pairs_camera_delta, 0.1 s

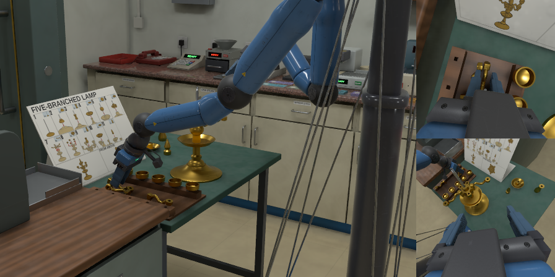R 96 -221 1987, -68 74 -2, -32 -27 91, 94. L -287 136 1761, -44 79 43, 41 -25 88, 24. Base. Camera 673, 2 -96 -28

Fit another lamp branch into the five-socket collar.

R: position x=+0 y=+0 z=+0 | L: position x=+0 y=+0 z=+0 grip=-24 | base forward=+0 left=+0 turn_left=+0.0
